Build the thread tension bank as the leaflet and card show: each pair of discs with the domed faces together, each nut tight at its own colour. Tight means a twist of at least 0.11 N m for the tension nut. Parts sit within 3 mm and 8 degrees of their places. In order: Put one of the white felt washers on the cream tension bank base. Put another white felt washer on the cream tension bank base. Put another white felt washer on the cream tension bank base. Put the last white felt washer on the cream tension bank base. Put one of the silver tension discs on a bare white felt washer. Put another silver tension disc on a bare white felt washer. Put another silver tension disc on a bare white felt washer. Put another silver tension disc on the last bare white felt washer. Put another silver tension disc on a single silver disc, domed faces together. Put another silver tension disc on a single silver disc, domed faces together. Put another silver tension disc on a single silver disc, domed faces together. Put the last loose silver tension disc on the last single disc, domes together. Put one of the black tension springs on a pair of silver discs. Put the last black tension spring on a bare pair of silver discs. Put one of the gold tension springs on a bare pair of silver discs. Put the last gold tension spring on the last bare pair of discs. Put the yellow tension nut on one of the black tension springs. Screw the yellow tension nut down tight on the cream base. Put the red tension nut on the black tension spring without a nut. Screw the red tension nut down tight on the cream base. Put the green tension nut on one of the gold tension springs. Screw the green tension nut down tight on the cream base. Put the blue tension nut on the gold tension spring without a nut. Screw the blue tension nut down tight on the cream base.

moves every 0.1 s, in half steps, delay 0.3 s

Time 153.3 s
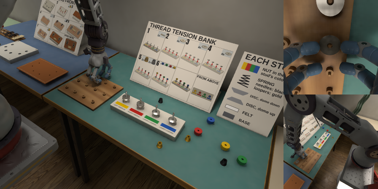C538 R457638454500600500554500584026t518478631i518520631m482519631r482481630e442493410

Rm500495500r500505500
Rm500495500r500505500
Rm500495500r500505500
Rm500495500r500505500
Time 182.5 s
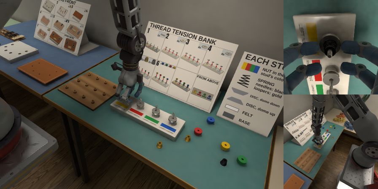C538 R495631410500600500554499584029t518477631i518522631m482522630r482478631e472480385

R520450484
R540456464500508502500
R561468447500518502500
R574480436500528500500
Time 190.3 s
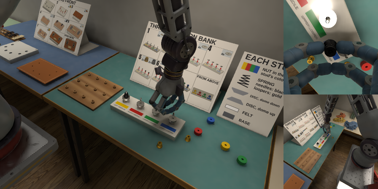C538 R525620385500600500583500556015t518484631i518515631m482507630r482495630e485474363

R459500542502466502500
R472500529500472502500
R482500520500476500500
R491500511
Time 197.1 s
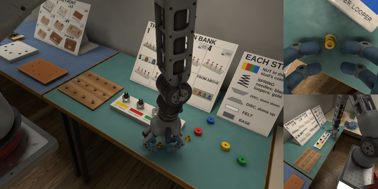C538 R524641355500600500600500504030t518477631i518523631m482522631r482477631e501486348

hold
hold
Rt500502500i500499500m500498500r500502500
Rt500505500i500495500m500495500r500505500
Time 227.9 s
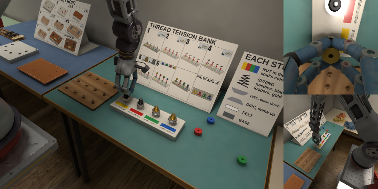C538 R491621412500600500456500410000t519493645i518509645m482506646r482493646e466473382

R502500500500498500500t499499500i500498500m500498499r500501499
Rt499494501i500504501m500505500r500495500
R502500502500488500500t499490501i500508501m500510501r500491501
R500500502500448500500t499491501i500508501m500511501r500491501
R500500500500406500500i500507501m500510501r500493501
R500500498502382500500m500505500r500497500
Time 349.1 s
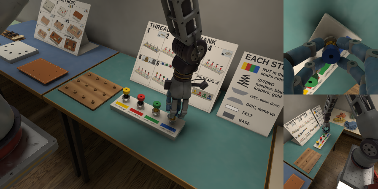C538 R537622382500600500537500407018t518483646i518517647m482517647r482483647e491479359

R500500500502376500500
R500500500500378500500
R500500500500378500500
R500500500502378500500
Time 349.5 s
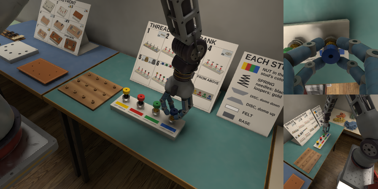C538 R537622382500600500596500471018t518483646i518517647m482517647r482483647e491479359

R500500500502378500500
R500500500500378500500
R500500500500378500500
R500500500500378500500
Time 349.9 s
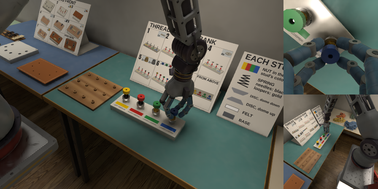C538 R537622382500600500589500546018t518483646i518517647m482517647r482483647e491479359

R500498500500378500500
R500500500500376500500
R500500500502376500500
R500500500502378502500
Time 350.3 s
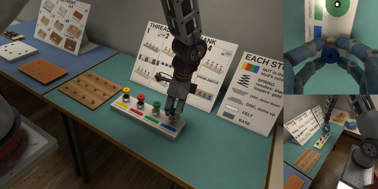C538 R537621382500600500520500598018t518483646i518517647m482517647r482483647e491479360

R500500500500378500500
R500500500500378500500
R500500500500378500500t500501500i500498500m500498500r500502500
R502500500500378500500t500504500i500495500m500495500r500505500
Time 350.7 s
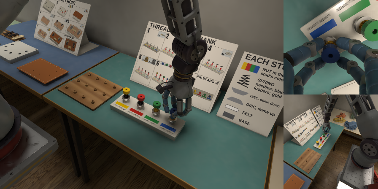C538 R537621382500600500428500569018t518483646i518517647m482517647r482483647e491479359

R500500500502386500500t500504500m500495500r500505500
R500500500502426500500t500504500i500495500m500495500r500505500
Rt500504500i500495500m500495500r500505500
Rt500504500i500495500m500495500r500505500
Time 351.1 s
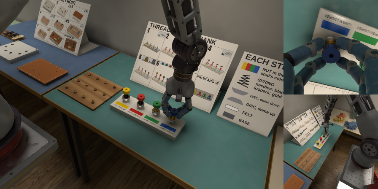C538 R537621382500600500400500499013t518485646i518514647m482515647r482486647e491479360

R500500500500500500500t500504501i500500499m500494500r500506500
Rt500505500m500494499r500501499
R500500500t500506500m500494499r500500499
R500500500500508500500t500505497i500492497m500492496r500508496
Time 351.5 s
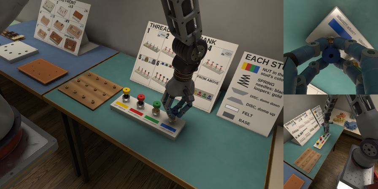C538 R537621382500600500403500477005t518490647i518511647m482510648r482491648e491479359

R500500500498550500500t500510495i500483494m500484492r500517493
R500502500498594500500t499516491i500475488m500476486r500525487
R500502500500618500500i500476489m500476487r500524488
R500500500500622500500i500478489
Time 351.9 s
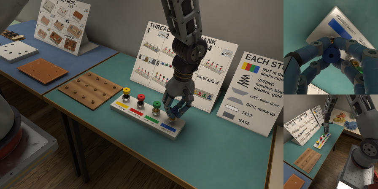C538 R537621382500600500400500491000t519493646i518509646m482507647r482493646e491479360

R500500500498624500500
R500500500498622500500
R500500500500622500500
R500500500500624500500
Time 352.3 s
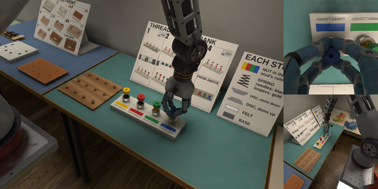C538 R537622382500600500437500578000t519495646i518507646m482507646r482495646e491479360

R500500500498624500500
R500500502498622500500
R502500502500622500500
R502500500500622500500
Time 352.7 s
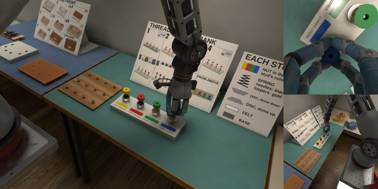C538 R537622382500600500510500599000t519495646i518507646m482507646r482495646e491479360

R500500500500624500500
R500500500500624500500
R502500502500622500500
R502500502498622500500
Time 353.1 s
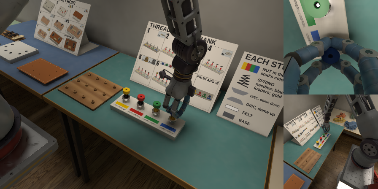C538 R537622382500600500584500554000t519495646i518507645m482506646r482495646e491479360

R502500502498622500500
R500500502500624500500
R500500500500624500500
R500500502500622500500
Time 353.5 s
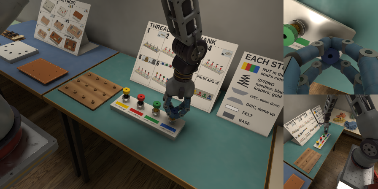C538 R537622382500600500595500469000t519495646i518506645m482506646r482495646e491479360

R502500502498622500500
R502500502498622500500t499513493
R502500502498622498500
R502500500498624498500r500522488
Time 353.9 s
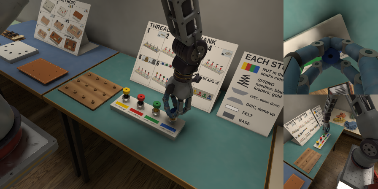C538 R537622382500600500535500406000t519495646i518506645m482507647r482495646e491479359

R502500502500624500500t499507495i500487493m500484491r500514492
R502500502500614500500t499496499i500500498m500499497r500500498
R502500500500572500500t499489501i500509501m500509500r500489501
R502500500500528500500t499488502i500511502m500510500r500488501
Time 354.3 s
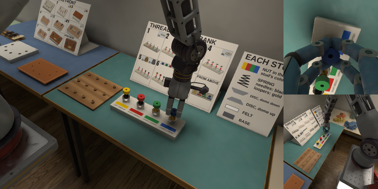C538 R536622382500600500449500414000t520495645i518507645m482507647r482495646e491479360

Rt499489502i500510502m500511501r500487502
Rt500496501i500507501m500508501
R500500500500492500500i500502500m500502500r500498500
R500500500500450500500t500502500i500499500m500499500r500501500
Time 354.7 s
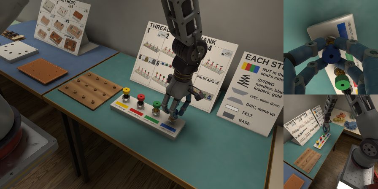C538 R537622382500600500424500435020t518482647i518517647m482517646r482483647e491479359

R500500500500406500500m500498500
R500500500500382500500
R500500500500378500500r500501500
R498500500502378500500
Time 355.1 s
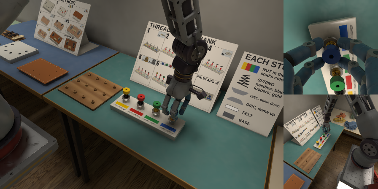C538 R537622382500600500460500408019t518483647i518518647m482518647r482482647e491479360

R498500500502378500500
R500500500502378500500
R502500500502378500500
R500500500502378500500
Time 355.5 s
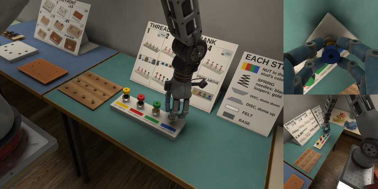C538 R537622382500600500536500407018t518483647i518517647m482517647r482483647e491479360

R500500500500376500500
R500500500500376500500
R500500500502378500500
R500500500502378500500
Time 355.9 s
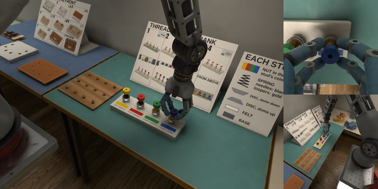C538 R537622382500600500598500481018t518483647i518517647m482517647r482483647e491479360

R500500500502378500500
R500500500500378500500
R500498500500378500500
R500498502500378500500
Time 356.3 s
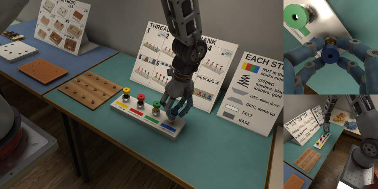C538 R537622382500600500577500564018t518483647i518517647m482517647r482483647e491479359

R500500500502378500500
R500500500502378500500
R500500500500378500500
R500500500500376500500
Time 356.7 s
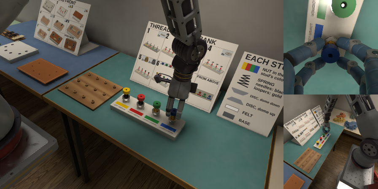C538 R537622382500600500509500600018t518483647i518517647m482517647r482483647e491479360

R500500500500376500500
R500500500500378500500
R500500500500378500500t500502500i500498500m500498500r500502500
R500500500502378500500t500506500i500495500m500495500r500506500
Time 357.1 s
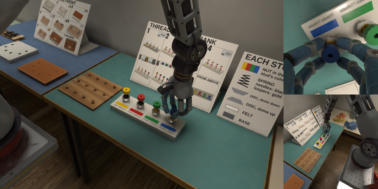C538 R537622382500600500428500570018t518483647i518517647m482517647r482483647e491479360

R500500500502386500500i500495500
R500500500500428500500t500506500i500495500m500495500r500506500
R500500500500472500500t500506500i500494500m500495500r500506500
Rt500506500i500494500m500495500r500506500
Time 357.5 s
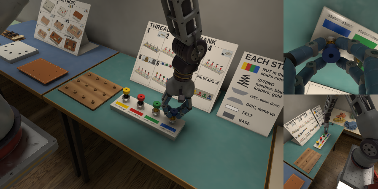C538 R537622382500600500400500490010t518488647i518514647m482514647r482487647e491479359

R500500500500500500500i500499499m500495499r500501499
R500500500500508500500t500504499m500494499
R500502500500550500500t500505498i500493498m500495498r500506498
R500502500498594500500t500511495i500484494m500487494r500516494
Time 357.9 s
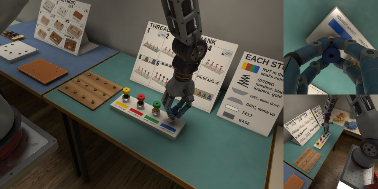C538 R537621382500600500402500478003t519492648i518511648m482511647r482491648e491479359

R500502500498618500500t499516492i500476489m500479489r500523489
R500502500500622500500t499517491i500475487m500477488r500524487
R500500500500622500500
R500500502500622500500
